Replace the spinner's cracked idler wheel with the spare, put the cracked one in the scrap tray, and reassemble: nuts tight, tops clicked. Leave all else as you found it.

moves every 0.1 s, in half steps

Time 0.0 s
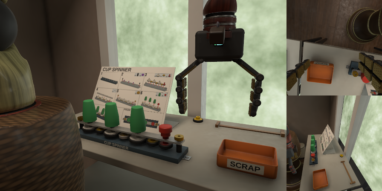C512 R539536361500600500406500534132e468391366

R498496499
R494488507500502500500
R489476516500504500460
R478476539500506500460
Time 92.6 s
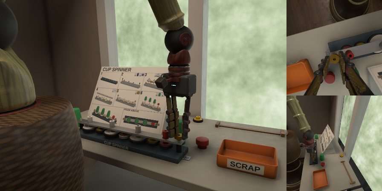C512 R526563403500600500422500563027e474405387

R498496499500384500500
R498496499500384500500
R496496499500382500500
R496496499500382500500
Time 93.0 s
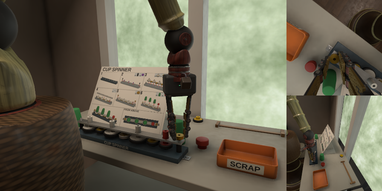C512 R526563403500600500402500480027e474404387

R496496499500384500500
R496496499500384500500
R496496499500382500500
R497496497500382500500
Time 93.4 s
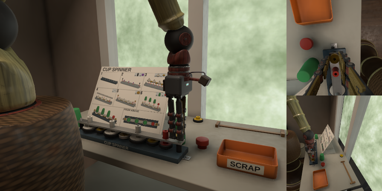C512 R526563403500600500452500412027e474404387

R497496497500392500510
R497496497500432500509
hold
R499496498500496500500
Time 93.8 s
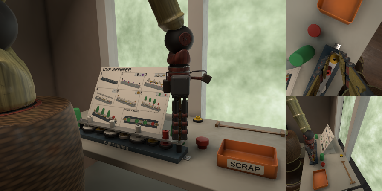C512 R525563403500600500492500400030e474404387

hold
hold
hold
hold
R499498498500548500500
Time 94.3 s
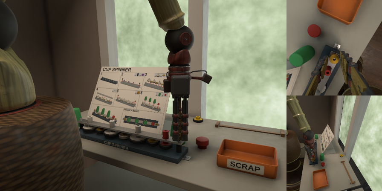C512 R526563403500600500488500401036e474404387

R499496498500598500500
R499496498500616500500
R498496499500616500500
R498498499500616500500
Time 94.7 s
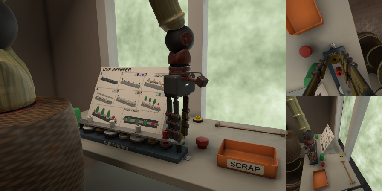C512 R526563403500600500417500444036e474404387

R498498499500618500500
R498496499500618500500
R496496499500616500500
R496496499500616500500
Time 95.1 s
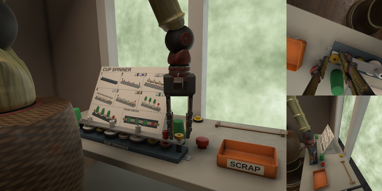C512 R526563403500600500404500528036e474404387

R499496498500616500500
R499496498500616500500
R498498499500618500500
R496498499500618500500
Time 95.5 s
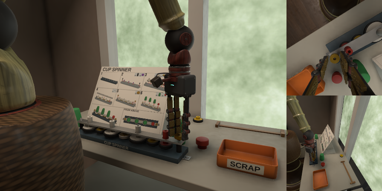C512 R526563403500600500460500592036e474404387

R498496499500616500500
R498496499500616500500
R498496499500616500500
R496496499500618500500
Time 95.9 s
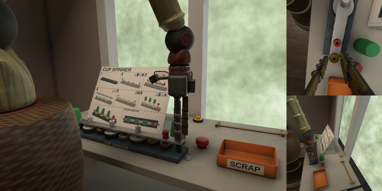C512 R526563403500600499545501590036e474405387

R496496499500618500500
R496496499500616500500
R498498499501616498500
R498498499501616498500
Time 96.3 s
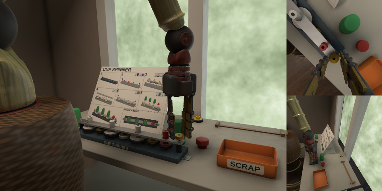C512 R526563403500600500597500523036e474404387

R496496499500616500500
R496496499500618500500
R496496501500610500487
R496496501500568500500
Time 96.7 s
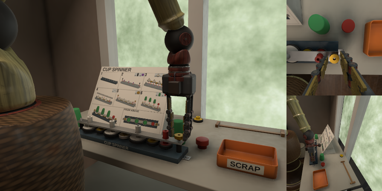C512 R525563403500600500584500445036e474404387

hold
hold
hold
hold
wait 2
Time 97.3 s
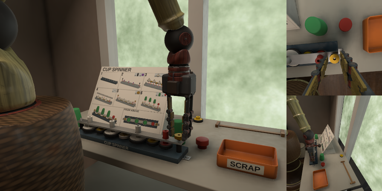C512 R525563403500600500582500442036e474404387

hold
hold
hold
hold
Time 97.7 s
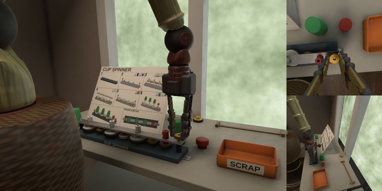C512 R525563403500600500582500442028e474404387

R498498499500494500494
R498498499500452500500
R498498499501406498500
R498498499502386499500
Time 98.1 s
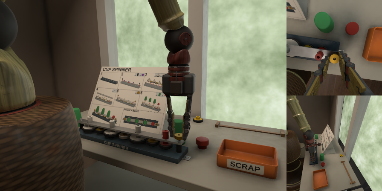C512 R525563403500600500597500474027e474404387

R498498499500384500500
R498498499500382500500
R498498499500382500500
R498496501500382500500
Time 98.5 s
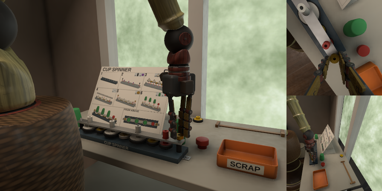C512 R525563403500600500582500558027e474404387

R498496501500382500500
R496496501502382501500
R496496501502382501500
R496496501500382500500
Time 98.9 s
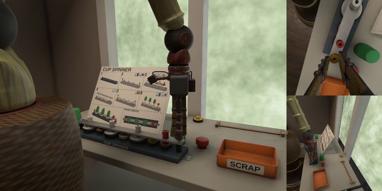C512 R526563403500600500507500600027e474404387

R496496501500382500500
R496496501500382500500
R496496501500382500500
R496496501500382500500
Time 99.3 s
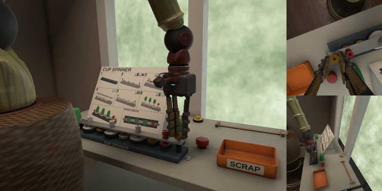C512 R526563403500600500427500569027e474404387

R496496501500382500500
R494496500500384500500
R494496498500384500500
R494496498500382500500
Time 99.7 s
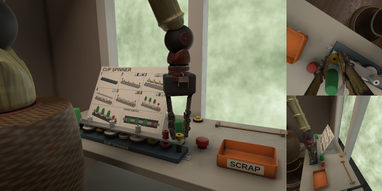C512 R526562403500600500401500488027e474404387

R494496498500382500500
R494494498500384500500
R496494499500386500500
R496492499500388500500
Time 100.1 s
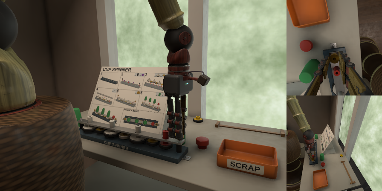C512 R525562403500600500445500417027e473404387

R496492499500396500500
R496492499500434500500
hold
hold
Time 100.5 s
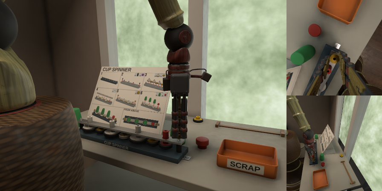C512 R525561403500600500492500400027e473404387

hold
R499478498
R500458494
R504448472501504498500
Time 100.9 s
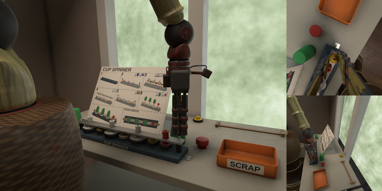C512 R526558403500600500491500400027e471401386

R510450447500508500500
R517468422500510500500
R520494410500510500500
R516530419500510500500
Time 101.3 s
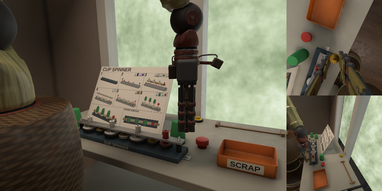C512 R529551388500600501485501401027e469398378

R512558439498510499500
R503580468496510499500
R498588491498510499500
R496576499
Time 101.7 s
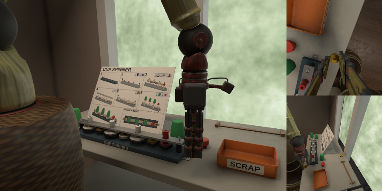C512 R531567380499600500478500403027e480408375

R496558499499504498500
R496536499
R496522499501500498515
R498508499
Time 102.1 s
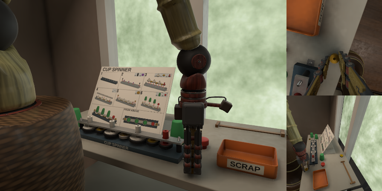C512 R531577380500600500476500403027e485414375

hold
hold
R498496499
hold
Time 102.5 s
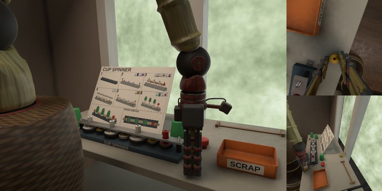C512 R531578380500600500476500403034e485415375

hold
hold
hold
hold
R498474499500502500500
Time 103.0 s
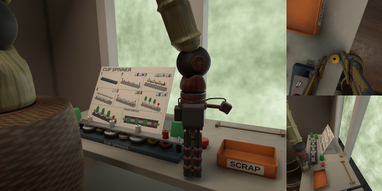C512 R531577380500600500476500403042e485415375

R498450499500504500500
R498420499500506500500
R493404502500508500504
R480406519500510500500
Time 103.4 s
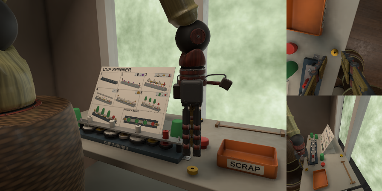C512 R530560380501600500471500404042e476404375

R459426540499512502500
R440458561499510502500
R428484573502510501500
R421496575502510501500
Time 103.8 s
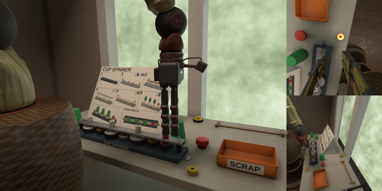C512 R517553394501600500463500407046e464396380

R421498575501510502500
R421498577501510502500
R421498577502512501500
R421498577502512501500
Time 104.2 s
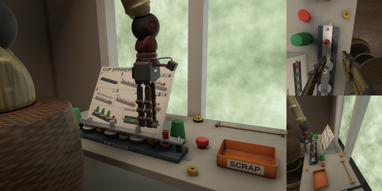C512 R501553410501600499456500410046e455393388

R419498576502510501500
R421498577501510502500
R421502575501510502500
R428516568504510501500
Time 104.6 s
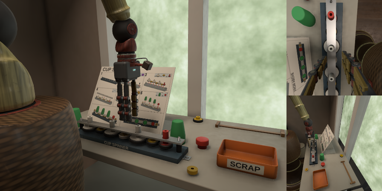C512 R484553426501600499449499414046e447392395

R437532558504510501500
R461548534
R486556512
R496548499
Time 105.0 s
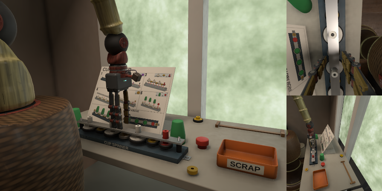C512 R478564433500600499446500416046e449398404

R499528498
R497510497
hold
hold
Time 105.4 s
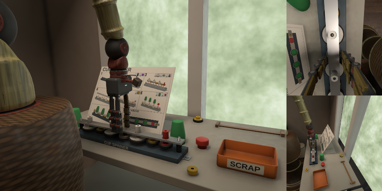C512 R478567432500600500446500416046e451400406

R500498500500502500500
R501500502500502500476
hold
hold
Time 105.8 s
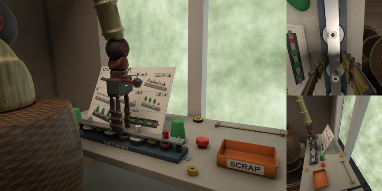C512 R478567433500600500445500416046e451401407

hold
hold
hold
hold
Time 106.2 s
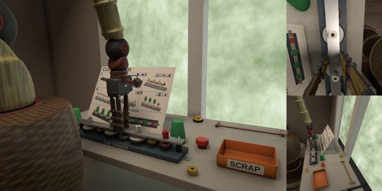C512 R478567433500600500446500416034e451401407

hold
hold
hold
R498494499
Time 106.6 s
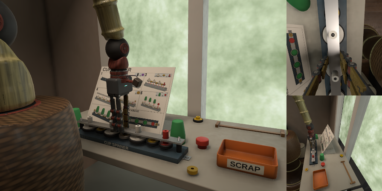C512 R478567433500600500446500416033e451401407

R498480499
R500462500
R501446498
R495440494
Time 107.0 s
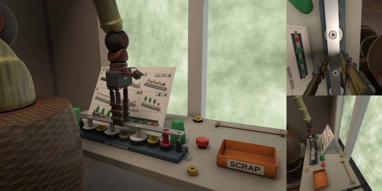C512 R478559433501600500445501416033e448396403

R483446474
R469460451
R459480436
R456500431
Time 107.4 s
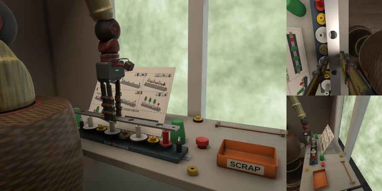C512 R471553422501600501445501416033e439389393

R463532441e510510501
R475558459e542530527
R487576480
R496580493
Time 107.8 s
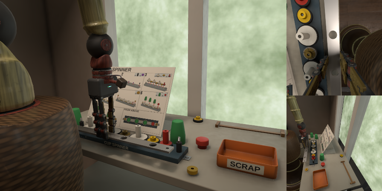C512 R467567415500600500445500416033e446395397

R499570498
R497556495
R497538495
R497522497500500500511
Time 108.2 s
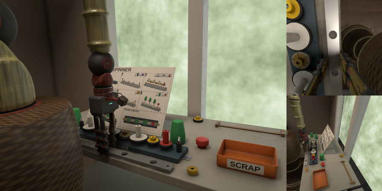C512 R467579415500600500445500416033e455406405

R498508499
hold
hold
hold
hold
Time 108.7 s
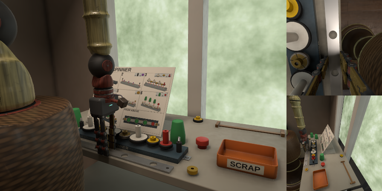C512 R467579415500600500446500416034e456407406

hold
hold
hold
hold
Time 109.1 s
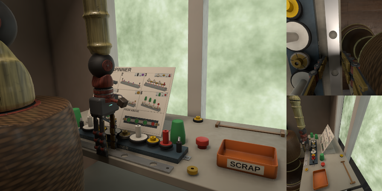C512 R467579415500600500446500416044e456407406

R500478500
R500454500
R500426500
R500408500500500500496
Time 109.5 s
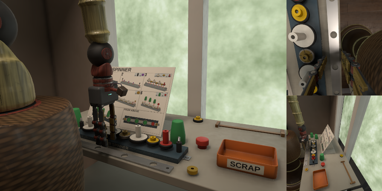C512 R467568415500600500446500416044e450400401

R511404514
R524416530
R544446555
R559480570
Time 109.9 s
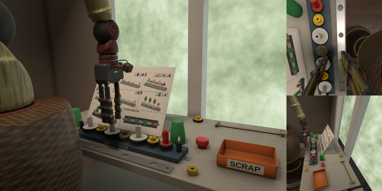C512 R473553423500600500445500416040e440390394

R553524562
R536554540
R516562517
R503556503
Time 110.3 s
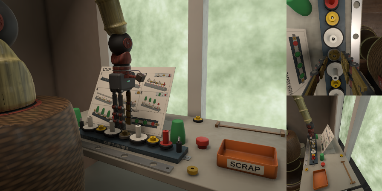C512 R480564431499600499446499416040e451398404

R497540495
R495524494502500499500
R498508499
hold
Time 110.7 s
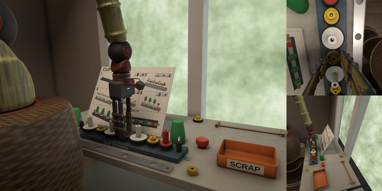C512 R480569431500600500446500416040e455402407

hold
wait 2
R500496500500500500472
R499496502
hold
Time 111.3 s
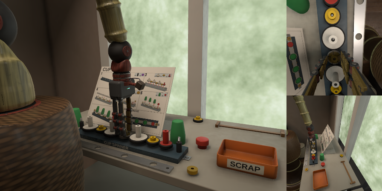C512 R480569432500600500446500416040e455402408

hold
R499498498
hold
hold
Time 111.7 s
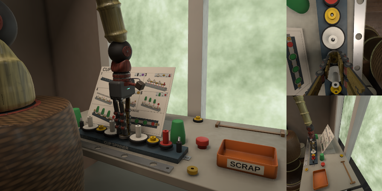C512 R480569431500600500446500416018e455402408

hold
hold
hold
R498494499500500500493
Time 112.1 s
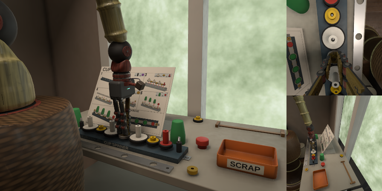C512 R480569431500600500446500416017e455402408

R498476499500500500504
R498456499
R499440498
R501432496
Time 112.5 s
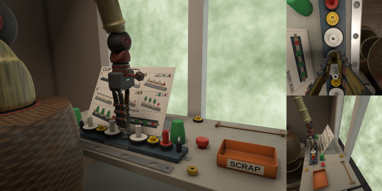C512 R480560431500600500446500416017e450397403

R512430493
R529436486
R560460474
R585486460
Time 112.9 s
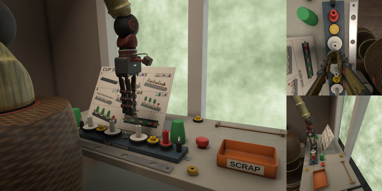C512 R489549427500600501446500416017e446390396

R595498455
R595500453
R593498453
R593498455
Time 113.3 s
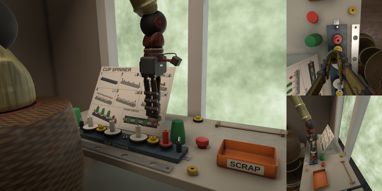C512 R510549418499600501446500416017e457393392

R593498455
R593498455
R593498455
R592498456
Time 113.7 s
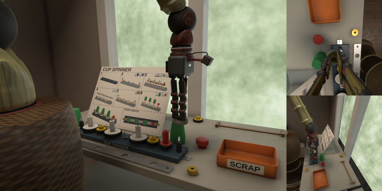C512 R531549408499600500446500416017e468398388

R590498456
R593498455
R593498455
R590498456
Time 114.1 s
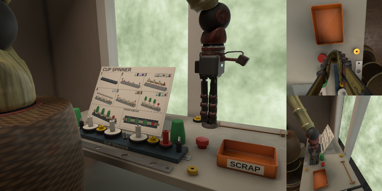C512 R551550399499600500446500416017e480404384

R592500456
R588510457
R573536463
R554560472
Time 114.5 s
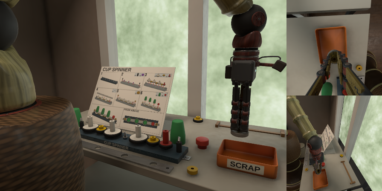C512 R569555390498600500446499416017e492414380

R530560484
R510546495
R498522499
R494506500
